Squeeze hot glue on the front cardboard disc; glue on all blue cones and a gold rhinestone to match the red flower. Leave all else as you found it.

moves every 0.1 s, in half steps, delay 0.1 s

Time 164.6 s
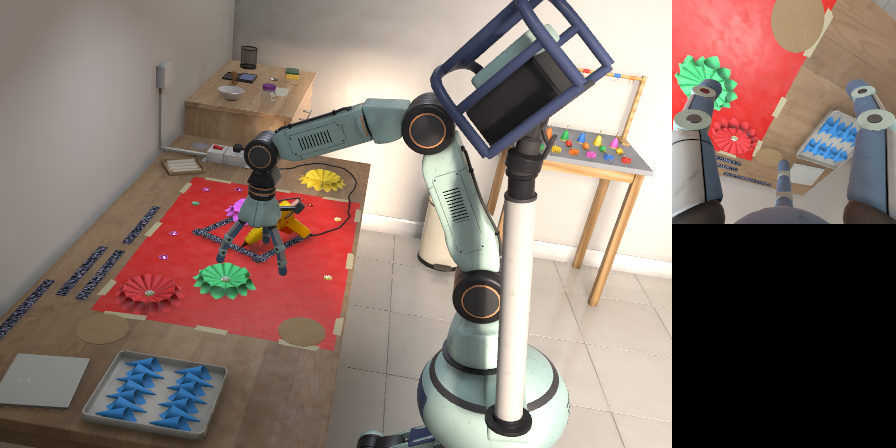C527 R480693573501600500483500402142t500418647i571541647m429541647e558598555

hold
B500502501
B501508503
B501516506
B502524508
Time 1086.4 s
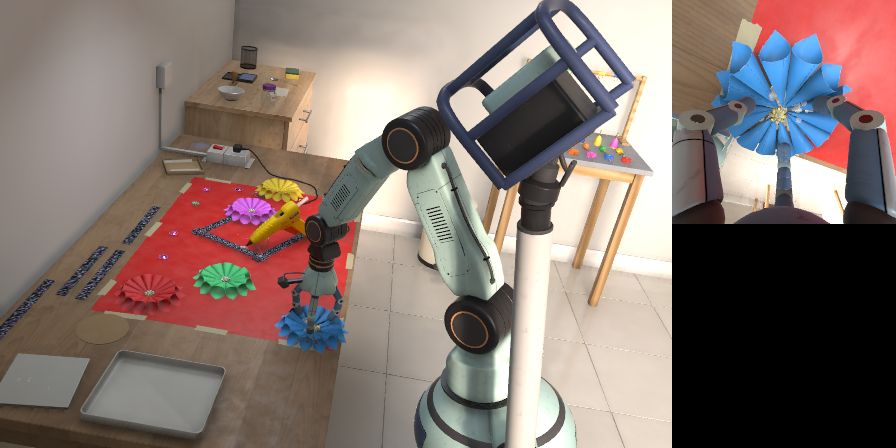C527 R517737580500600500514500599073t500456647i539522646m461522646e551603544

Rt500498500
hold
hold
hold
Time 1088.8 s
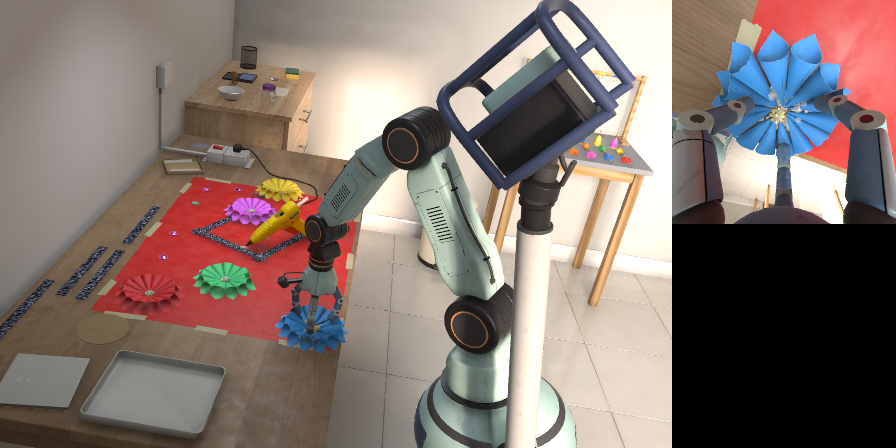C527 R517737580500600500514500599075t500454647i540523647m461522647e551603544

Ri501501499
Ri502500499
R500502500500498500500t500505500i496497500m504498500
R500498500500488500500i496497500
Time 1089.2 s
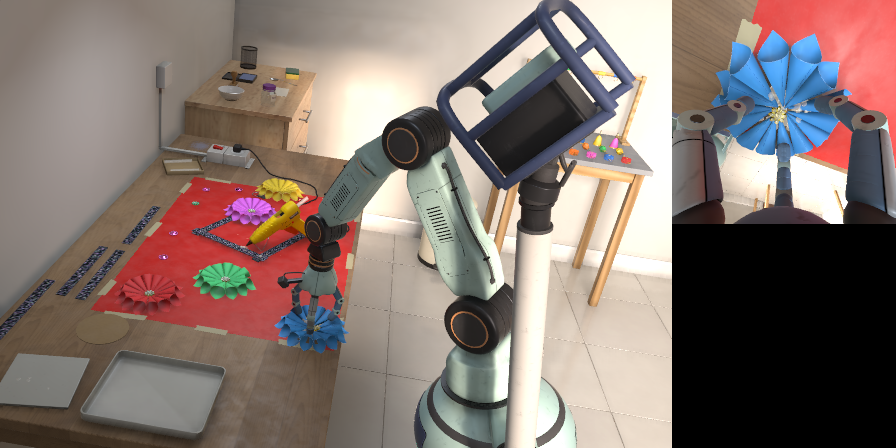C527 R517737580501600500513500599075t500455647i540523646m461522647e551603544

R501494498500472500500t500505500m504498500
R504494495500442500500t500505500i496497500m505497500
R505500493500420500500t500504500i496497500
R502506494500434500500t500501500i499499500m501500500
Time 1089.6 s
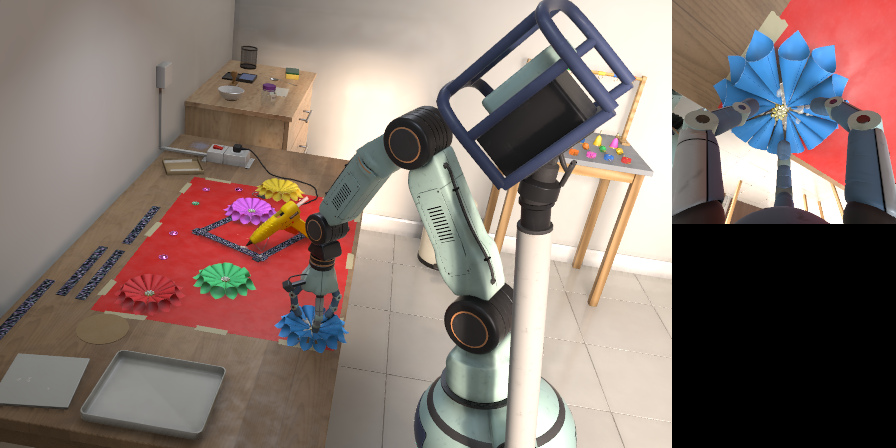C527 R518736579500600500473500596062t500461647i535520647m466519647e552602543

R501508498500462500500t500504499i495497499m505497499
R500506500500482500500t500501500i499500500m501499500
Rt500504499i495497499m505497499
Rt500499500i499500500m499500500
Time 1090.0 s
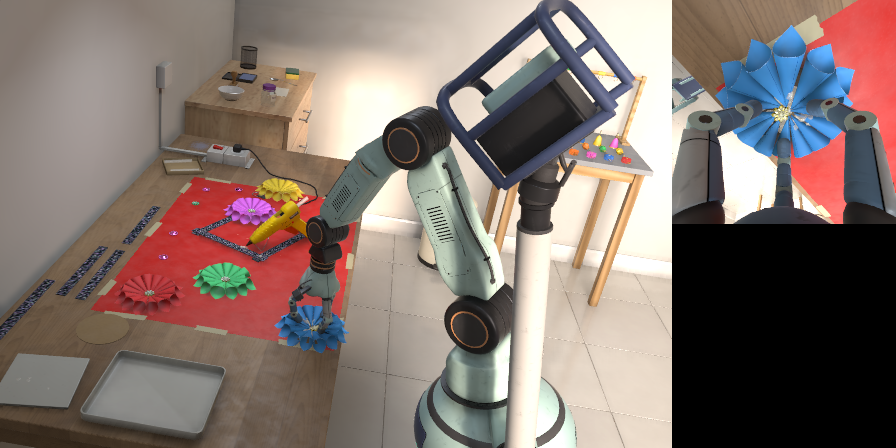C527 R518738579500600500456500590057t500464646i532518646m469518646e552603543

Rt500499500m499501500
Ri501501501
hold
Rt500494500i506503500m494503500
Rt500491500i508504500m492505500
hold
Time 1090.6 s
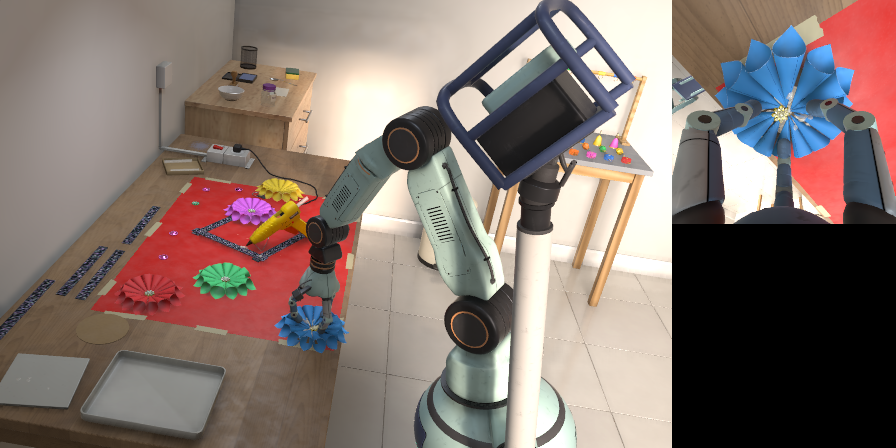C527 R518738579500600500456500590062t500461646i534520647m466519646e552603543

Rt500494500m494503500
Rm496502500
Rt500499501i502502500m496502501
Rm496502501
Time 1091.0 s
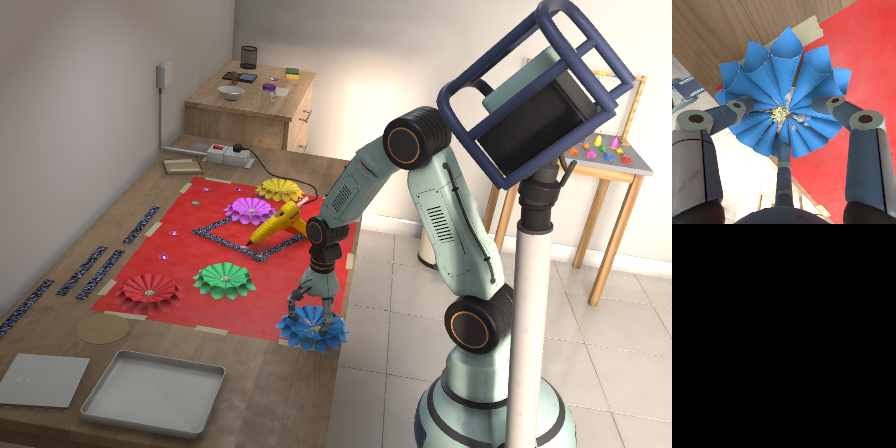C527 R518737579500600500457500590074t500454646i539522647m462522646e552602543

Ri502502500
hold
Ri501500500m496502500
hold
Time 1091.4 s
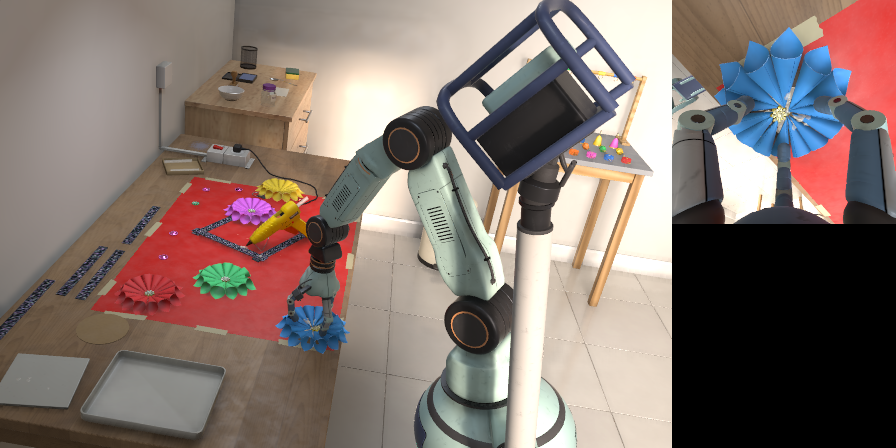C527 R518737579500600500456500590075t500454647i540523647m461522647e552602543

R500502500
R500492500t500500499
R500478500
R500452500m500500501
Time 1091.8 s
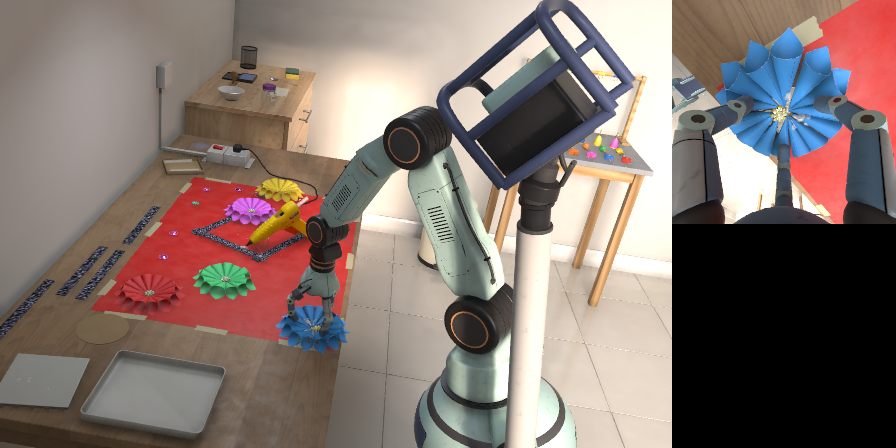C527 R518736579500600500457500590078t500454647i540523647m458524646e553601542

R498432499m502499500
R500444500
R500470500t500500501
R500490500
